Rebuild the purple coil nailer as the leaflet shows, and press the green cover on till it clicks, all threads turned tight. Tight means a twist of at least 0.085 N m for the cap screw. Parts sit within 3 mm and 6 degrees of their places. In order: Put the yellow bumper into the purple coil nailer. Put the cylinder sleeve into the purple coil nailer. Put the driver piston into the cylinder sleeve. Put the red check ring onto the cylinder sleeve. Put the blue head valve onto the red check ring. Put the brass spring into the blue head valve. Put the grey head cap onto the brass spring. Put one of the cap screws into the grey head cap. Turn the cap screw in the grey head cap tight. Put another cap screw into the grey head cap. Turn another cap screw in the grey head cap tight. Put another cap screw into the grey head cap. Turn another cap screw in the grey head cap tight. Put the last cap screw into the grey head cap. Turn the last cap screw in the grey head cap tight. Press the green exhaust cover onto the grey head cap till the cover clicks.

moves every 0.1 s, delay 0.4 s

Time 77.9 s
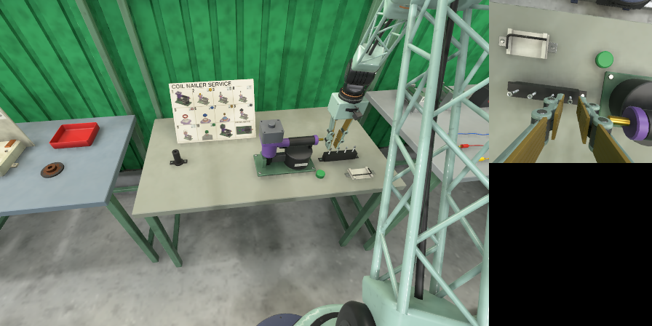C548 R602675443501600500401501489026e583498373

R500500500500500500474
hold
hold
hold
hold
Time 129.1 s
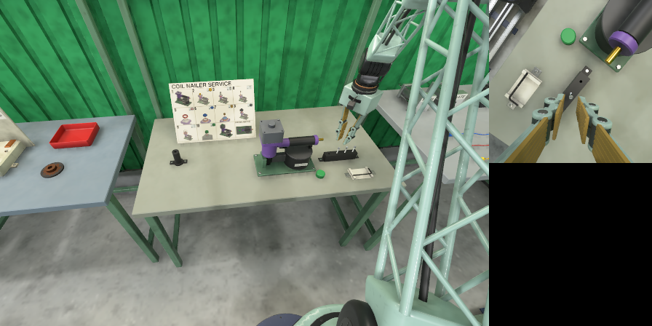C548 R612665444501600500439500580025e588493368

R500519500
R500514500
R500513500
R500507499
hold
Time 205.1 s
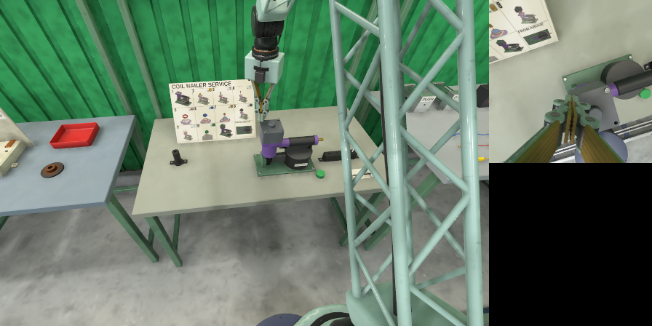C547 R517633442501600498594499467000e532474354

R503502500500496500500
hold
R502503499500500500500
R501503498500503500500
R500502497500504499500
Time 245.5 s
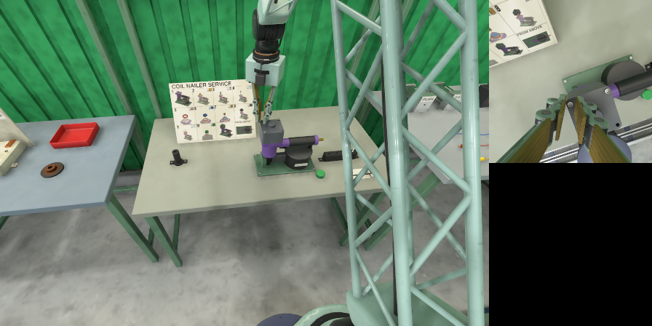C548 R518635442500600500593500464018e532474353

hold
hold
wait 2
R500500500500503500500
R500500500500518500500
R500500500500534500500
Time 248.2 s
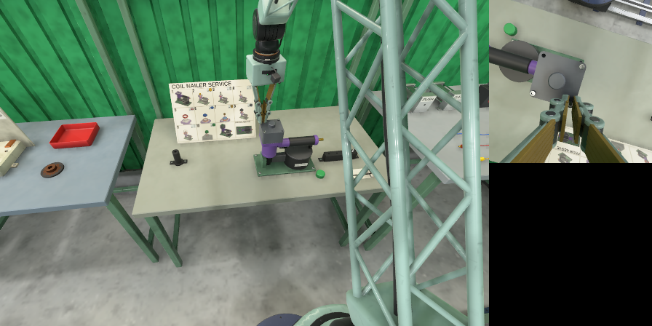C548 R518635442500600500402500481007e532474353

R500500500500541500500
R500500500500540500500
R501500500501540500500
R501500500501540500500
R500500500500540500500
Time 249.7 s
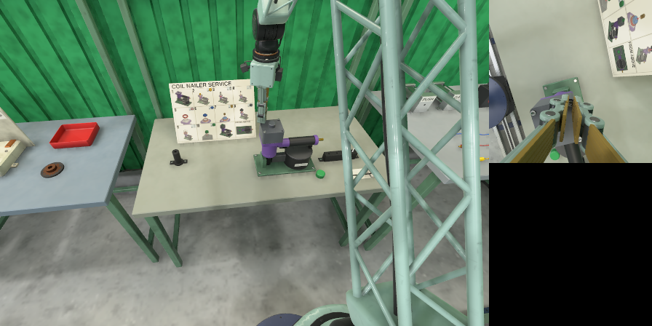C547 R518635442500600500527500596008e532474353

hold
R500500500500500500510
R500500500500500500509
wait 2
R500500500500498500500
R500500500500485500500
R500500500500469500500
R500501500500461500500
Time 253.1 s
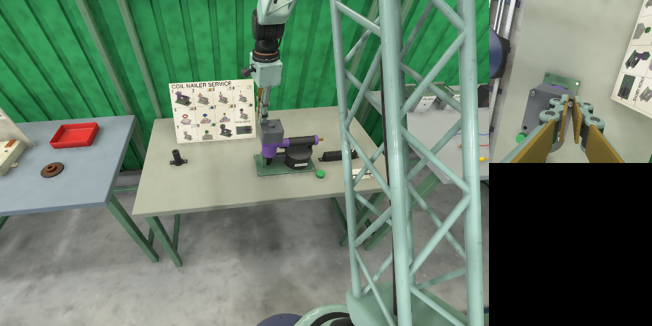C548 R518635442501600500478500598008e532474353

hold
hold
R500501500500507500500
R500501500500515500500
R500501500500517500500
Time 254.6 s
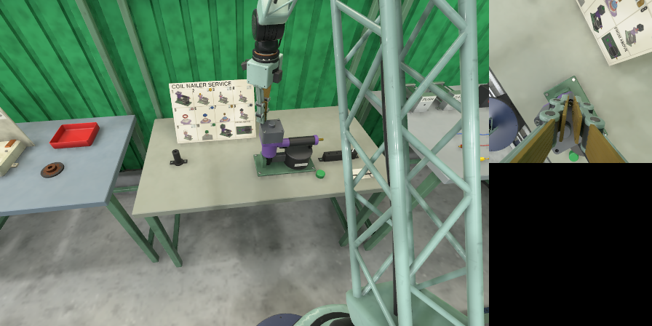C547 R518635442501600501555499584008e532474353

hold
R500500500
hold
hold
R501489500
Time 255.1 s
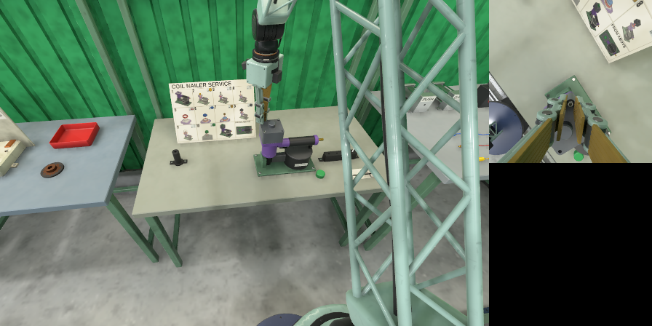C548 R518635442501600500556500583024e532474353

R504478500500498500503
R517477500500490500500
R533486502500481500500
R546496503500474501500
R551502502500471501500
R553506503500470500500
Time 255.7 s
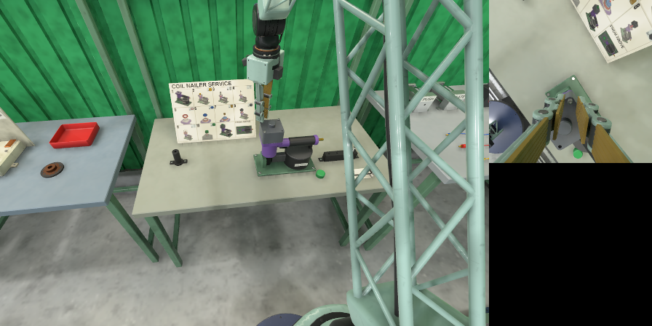C547 R518630442501600500555500584024e533472351

R552506503500470499500
R553506502500470498500
R553507502500470498500
R552507503500470498500
R552506503500470499500
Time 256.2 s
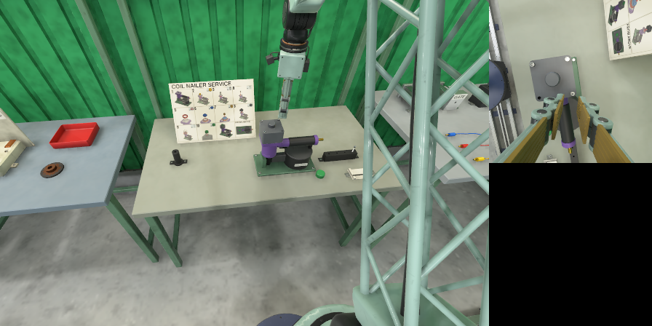C548 R542628443499600500511500599027e546470350

R552506503500470499500
R552507502501471498500
R551510502501470498500
R551513502500471498500
R550518503500472498500
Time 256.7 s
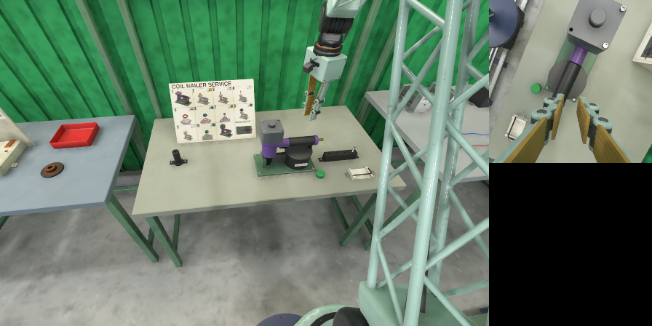C548 R573632444498600500450499587027e565474353

R548522502501472499500
R546525502501473499500
R545528502501475498500
R542531503501476498500
R541531502501476498500
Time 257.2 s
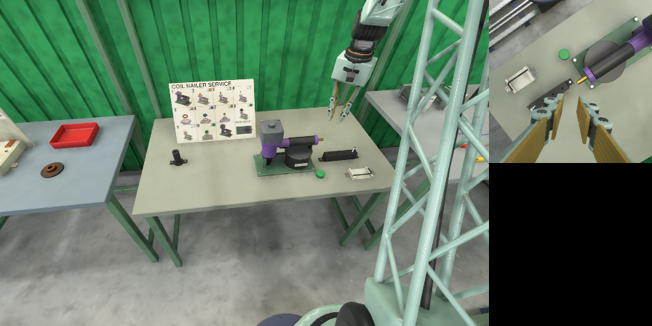C548 R598638445499600499415499552027e577479357

R537531502501479498500
R530530502501483498500
R519525501501489498500
R509519500501495499500
R502510500501498499500
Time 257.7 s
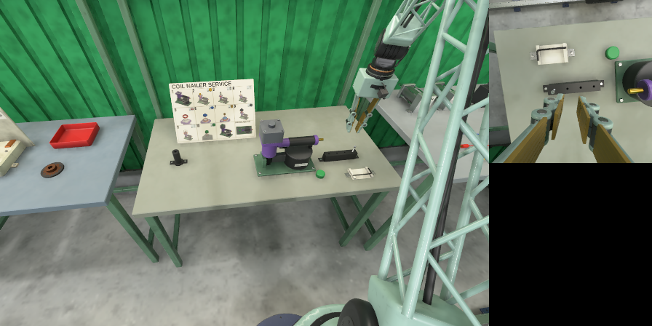C548 R623653447499600500400499506027e593491364

hold
hold
hold
R500510500500503499500
R500520500500506500500
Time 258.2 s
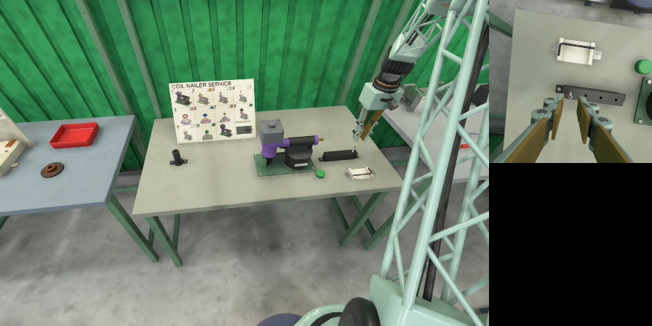C548 R632665447499600500401499487027e600499368

R499524501500506500500
R500520500500504500500
R499515500
R500513500500501500500
R500507500
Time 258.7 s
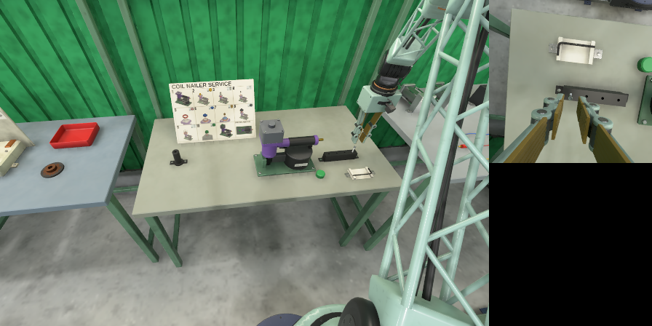C548 R632670447500600500400500492027e601503370

hold
hold
R500500500500500500473
hold
hold
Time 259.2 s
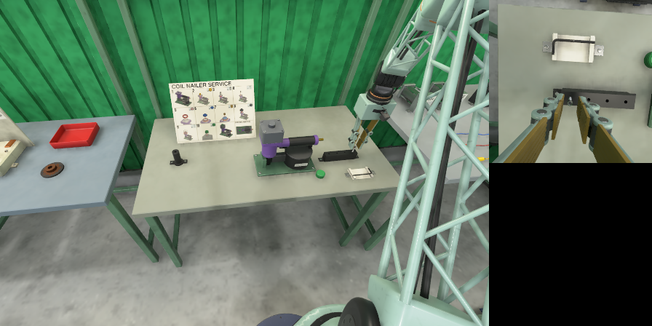C548 R632677447500600500400500495027e601506373

hold
hold
hold
hold
hold
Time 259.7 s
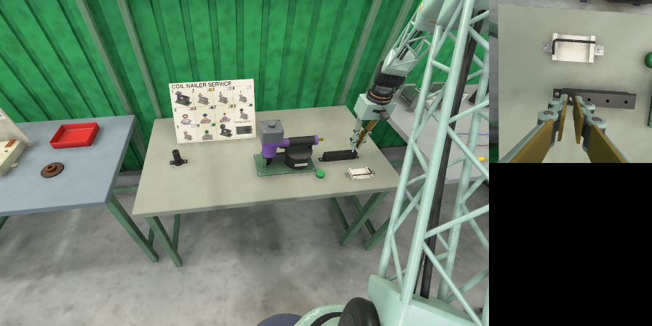C548 R632677447500600500400500495008e601506373

R500488500
R500475500
R499464499
R497464499500498500500
R489464497499491500500
R479466496499483500500
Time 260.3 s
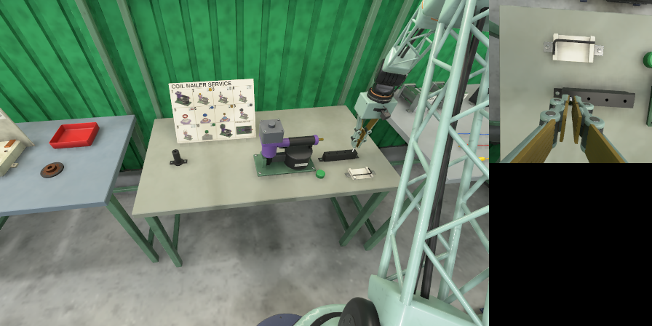C548 R632674447500600500400500495007e601505372

R467468494499475500500
R459468492499469500500
R456468490499465500500
R455470490499464501500
R454473490498463501500
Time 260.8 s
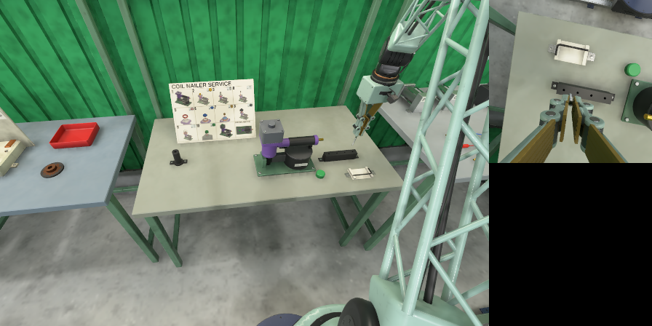C548 R623653445501600501404501471007e592489362

R454476490498463501500
R454479491498463501500
R455481491498464502500
R454483490498464502500
R454483490499463501500
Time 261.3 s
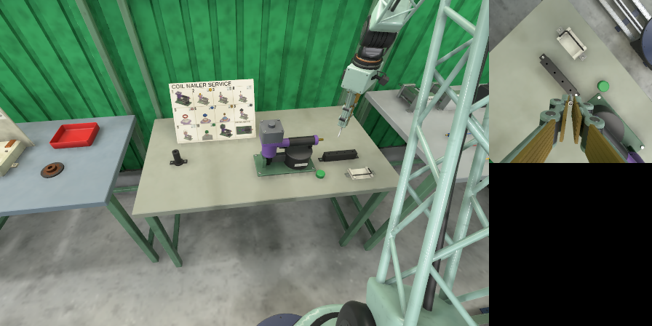C548 R599637440502600501444502417007e576475352

R454483490499463501500
R454482491499464501500
R454483490499464502500
R454483490499463502500
R455483491498463501500
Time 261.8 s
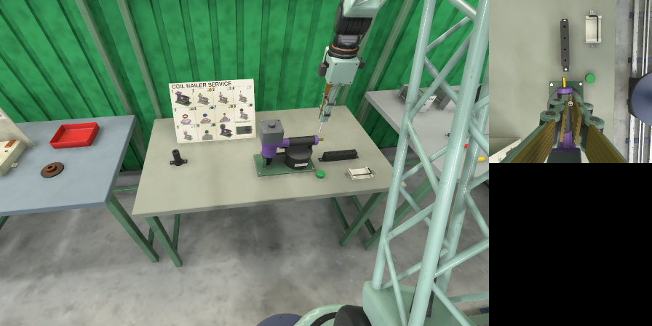C548 R574627434502600501510501401007e562466344

R455484491498464501500
R459487492499468501500
R465492493499473502500
R476499495499481502500
R487507498499490502500
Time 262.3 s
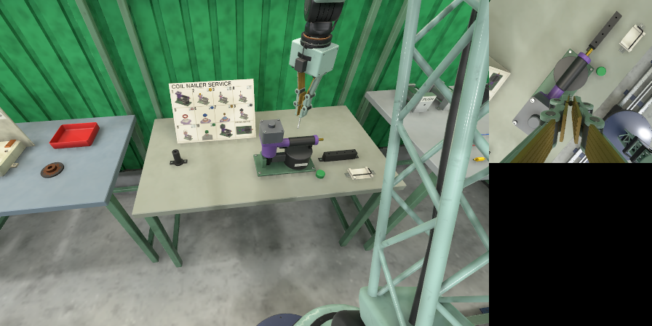C548 R549617429502600501572499430007e549460336

R495507500499496502500
R499503500500499501500
hold
hold
hold
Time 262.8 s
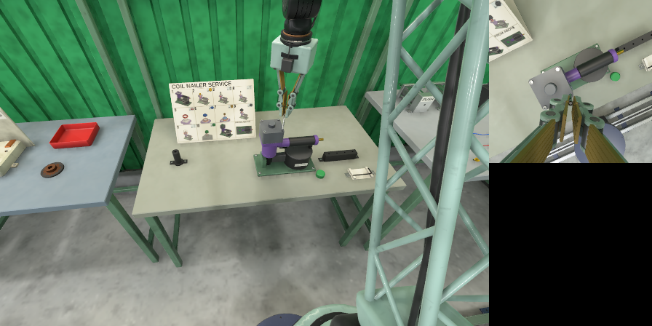C548 R537617427501600500590499456007e544459335

R500502499
R500504498
R501505499500500499500
R501505500
R500506500
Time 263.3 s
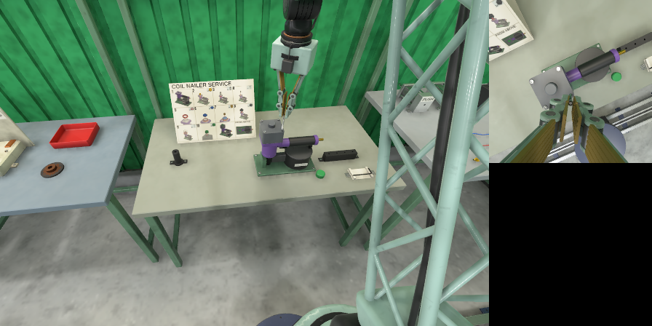C548 R537617427500600500590500456007e544459334

R500506499
R500506499
R500505500
R500505500
R500506500
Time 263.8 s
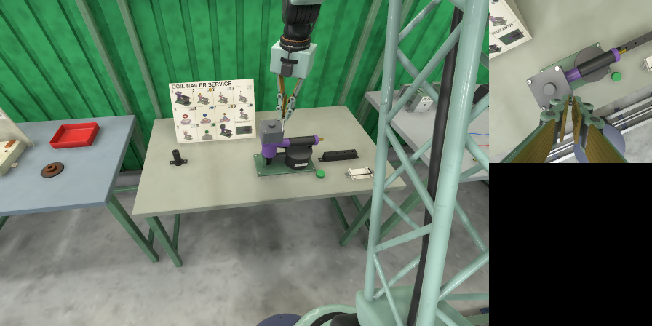C548 R537620426501600500590499456007e543460336

R500506500
R500506500
R500505500
R500505500
R500505500
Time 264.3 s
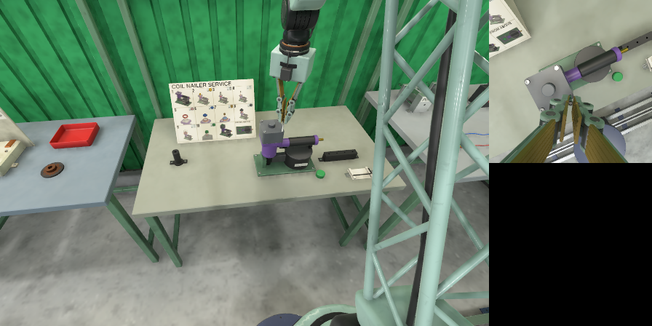C548 R537623426501600500590499456007e543461337

R500506500
R500506500
R501505500
R501505500
R500506500
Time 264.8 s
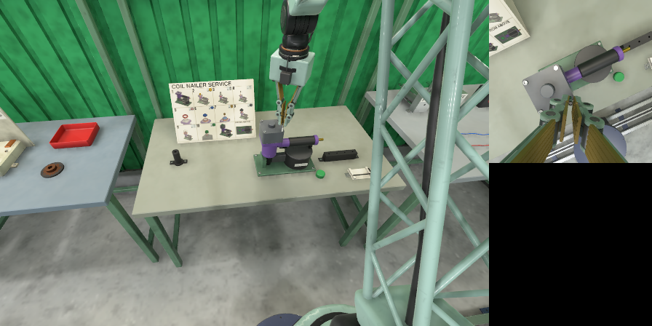C548 R537627426501600500590499456007e543462339

R499506500
R500505500
R500505500
R500506500
R500506500
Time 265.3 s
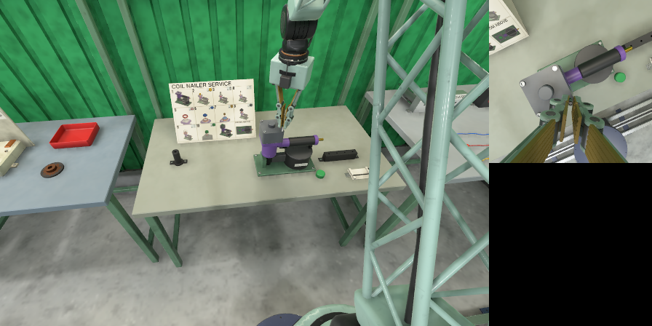C548 R537630426501600500590499456007e543463341

R500506500
R500506500
R500505500
hold
R500500500
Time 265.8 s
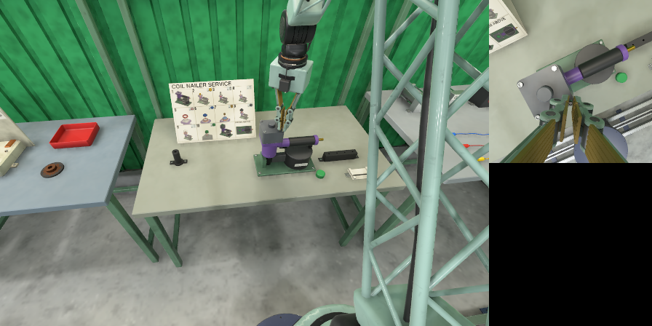C548 R538633426501600500590499456007e543465343

hold
hold
hold
hold
hold
hold
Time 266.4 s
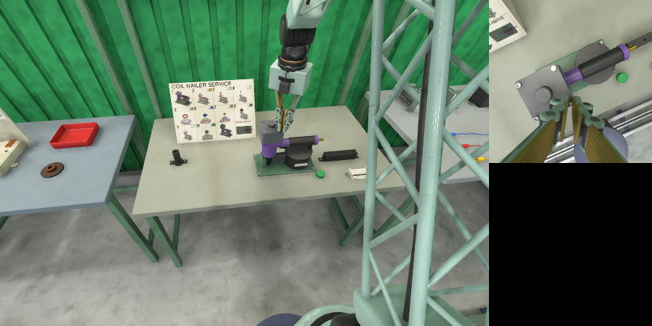C548 R538634426501600500590499456007e543465344

R500501500500503500500
R500501500500517500500
R500501500500533500500
R500501500500540500500
R500501500501541500500
R500501500501541500500
R500501500500541500500
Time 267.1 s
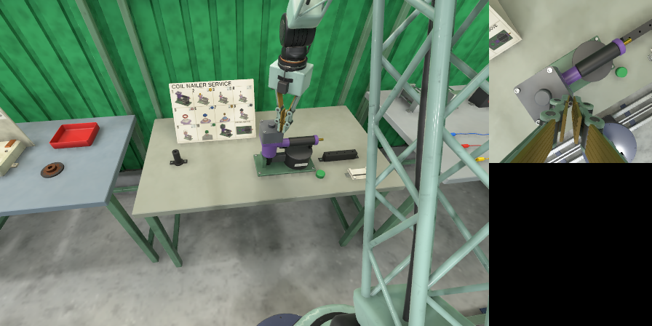C548 R538634426501600500576499435007e543465344

R500501500500540501500
R500501500500541501500
R500501500500541500500
R500501500500540500500
R500501500500540500500
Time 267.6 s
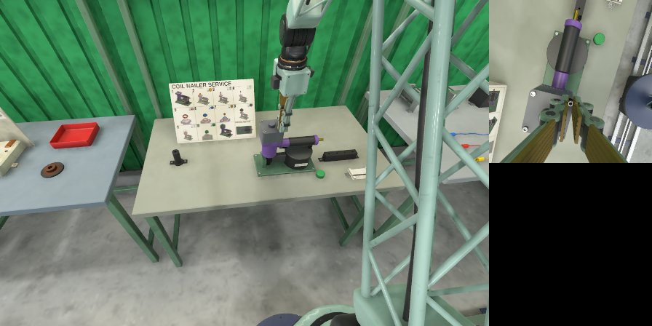C548 R538634426501600500508500400007e543465344

R500500500500541500500
R500500500500540500500
R500500499500540500500
R500500499500541500500
R500500499500541500500
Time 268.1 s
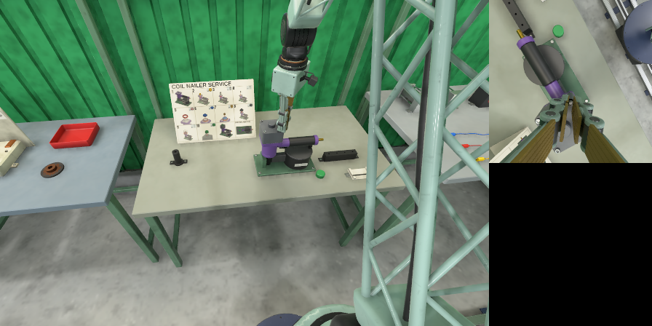C548 R538634426500600500435500424007e543465344

R500500499500540500500
R500500499500540501500
R500500499500541501500
R500500499500541500500
R499500500499541500500
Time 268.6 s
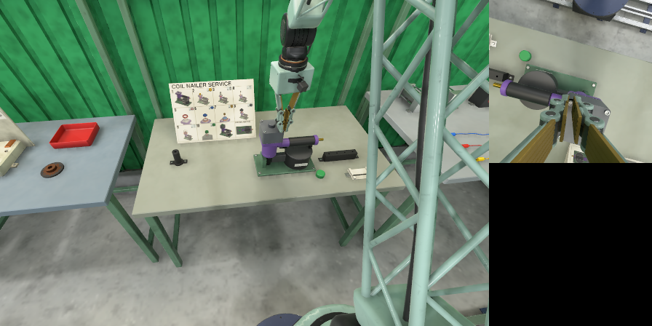C548 R538634426500600500402500483007e543465344

R499500500499540500500
R499500500500540501500
R499500500501541500500
R499500500500541500500
R499500500500540500500
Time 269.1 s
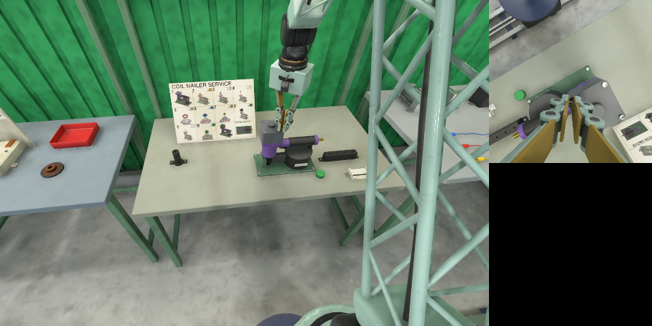C548 R538634426500600500418500557007e543465344

R499500500500540501500
R499500500501541501500
R499500500500541500500
R499500501500540500500
R499500501500540501500
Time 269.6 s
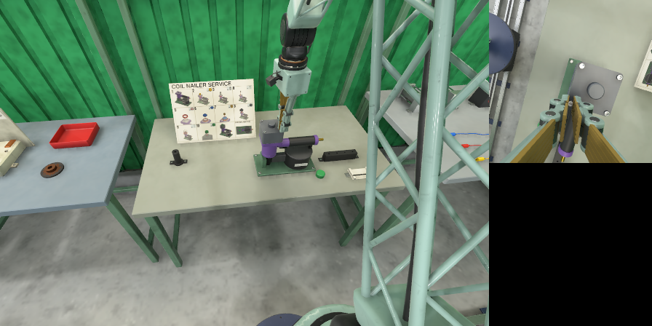C548 R538634426501600500481500598007e543465344

R499500501501541501500
R499499501501541500500
R499499501501535500500
R499499501500520500500
hold
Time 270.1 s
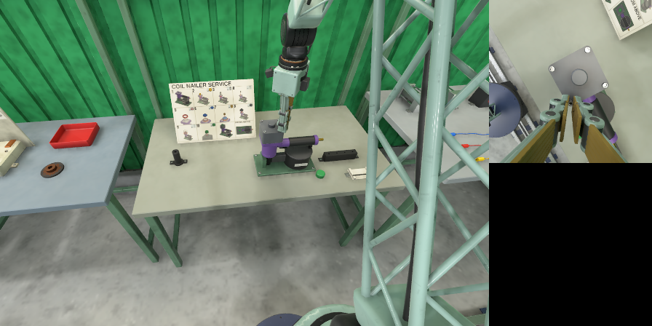C547 R538634426500600500555500584007e543465344

hold
R500500500500500500500
hold
hold
hold
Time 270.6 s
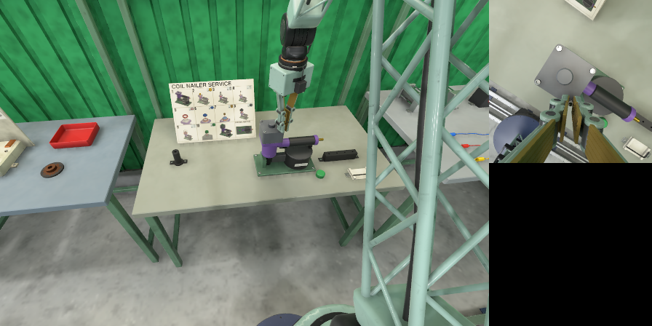C548 R538634426501600499584500554007e543465344

hold
R500500500500500500510
hold
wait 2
R500500500501491501500
R500500500501478501500
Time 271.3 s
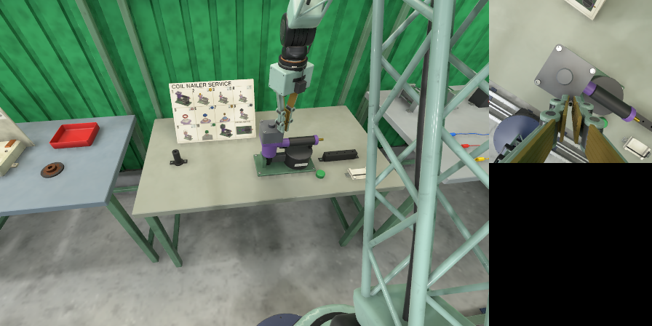C548 R538634426501600499584500554015e543466344

R500499501500469500500
R499500502500465500500
R499500501500462500500
R500500499500460500500
R500500500500460500500
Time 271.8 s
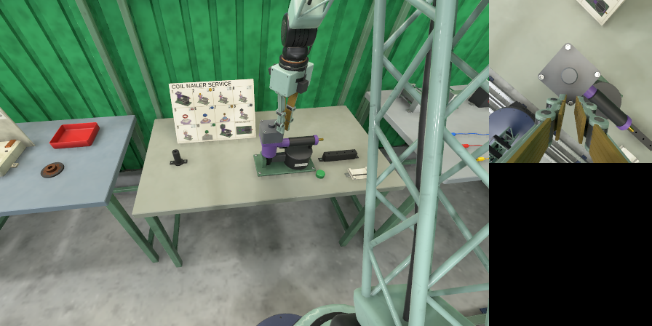C548 R538634426500600500566500575018e543465344

R501500500500459500500
R500500500500459500500
R500500500500460500500
R500500500500460500500
R500500500500460500500
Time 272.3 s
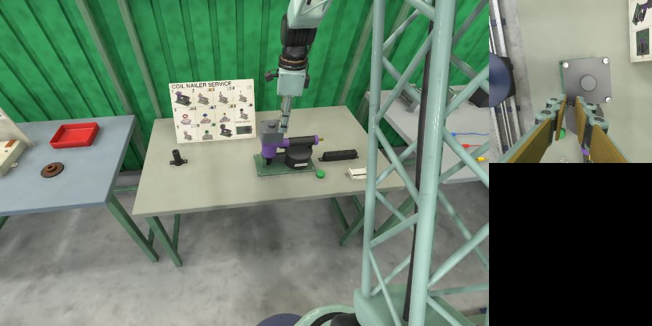C548 R538634426500600500496500600018e543465344

R500499500500459500500
R500500500500459500500
R500500500500460500500
R500500500500460500500
R500500500500460500500
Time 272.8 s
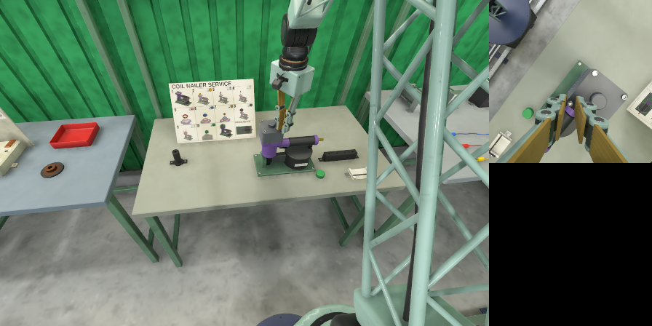C548 R538634426500600500428500569018e543465344

R500500501500459500500
R500500501500460499500
R500500500500460499500
R500500499500460500500
R500500500499460500500
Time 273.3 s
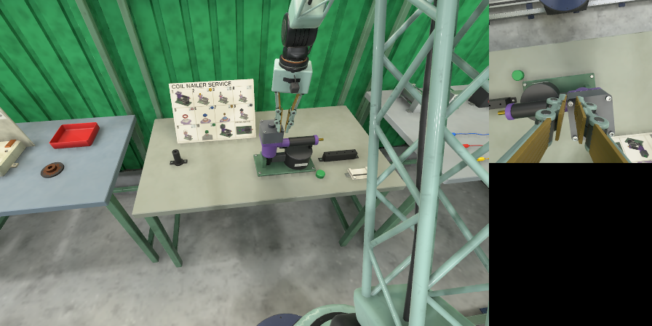C548 R538634426500600500400500498018e544465344

R500500500500459500500
R499500500500459500500
R500500499500460500500
R500500500500460500500
R501500500500460500500
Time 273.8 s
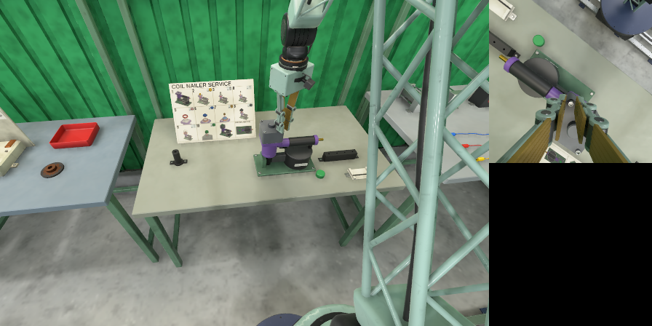C548 R538634426500600500430500429018e543465344

R500499500500459500500
R500500501500459500500
R500500500500460500500
R500500500500460500500
R500500500500459500500
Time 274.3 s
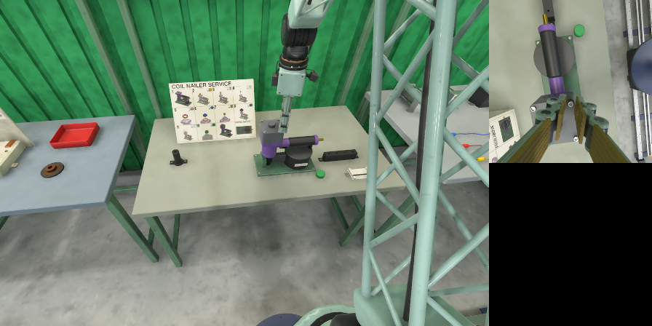C548 R538634426500600500491500400018e543465344

R500500500500460500500
R500500500500460500500
R500500500500464500500
R500501500500480500500
hold
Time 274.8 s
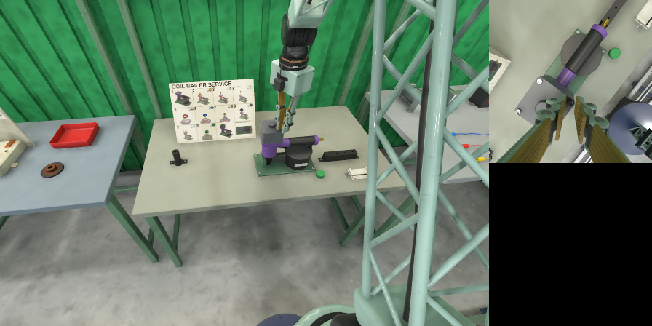C548 R538634426500600500569500428018e543465344

R500500500500500500500
R500499500500500500482
hold
hold
hold
hold
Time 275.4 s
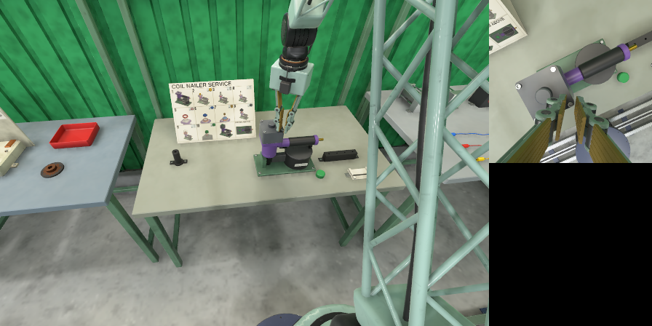C548 R538634426500600500589500455018e543465344

hold
R500501500500505500500
R500501500500521500500
R500501500500535500500
R500501500500540500500
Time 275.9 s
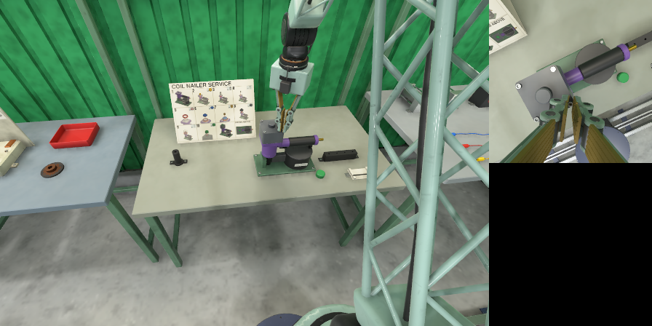C548 R538634426500600500589500455008e543465344

R499501500500541500500
R499501500500541500500
R499501500500541500500
R500501501500540500500
R500501501500540500500
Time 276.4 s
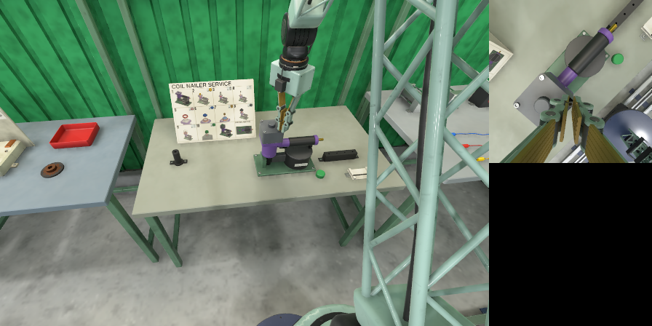C548 R538634426500600500561500421007e543465344

R499501501500541500500
R499501501501541500500
R499501501500541500500
R499501501500541500500
R500501501500541500500
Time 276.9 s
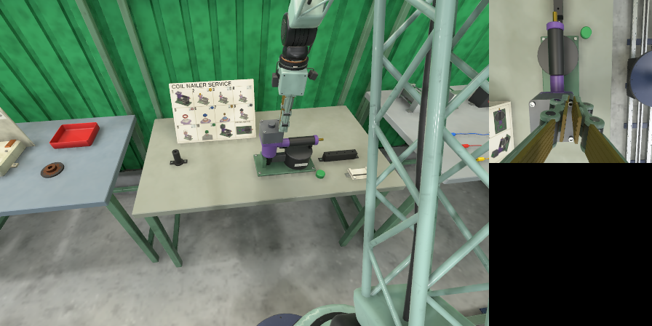C547 R538634426500600500481500402007e543465344

R500501501501541500500
R500501501501541500500
R500501501501541500500
R500501501501541500500
R500500501501540500500
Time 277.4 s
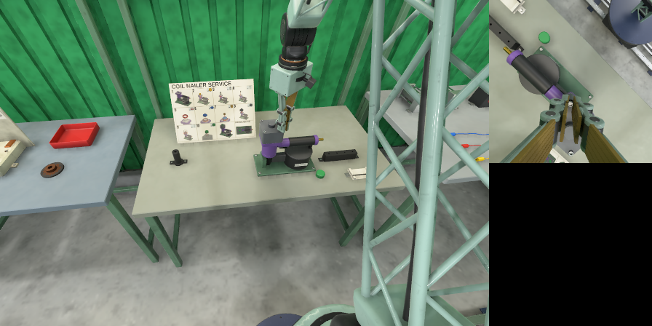C547 R538634426501600500418500443007e543465344

R500500501500540500500
R500501501500541500500
R500501501501541500500
R500501501501541500500
R500501501501540500500
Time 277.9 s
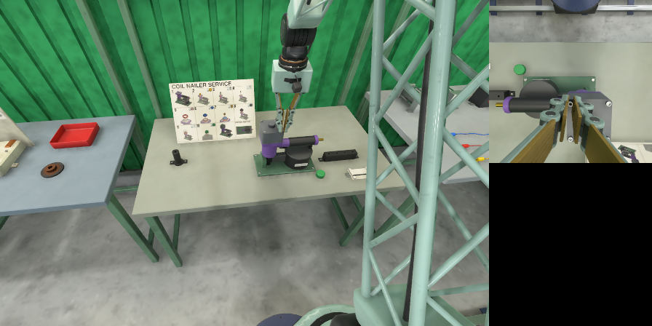C548 R538634426501600500400501509007e543465344

R501501501500540501500
R501500501501540500500
R501500501501541500500
R500501501500541500500
R500501501500541500500
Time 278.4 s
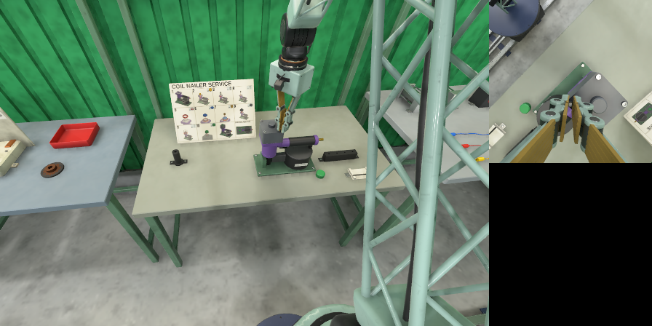C548 R538634426501600500436501576007e543465344

R500501501500540500500
R501501501501540500500
R501501501501541500500
R500501500501541500500
R500500500500540500500
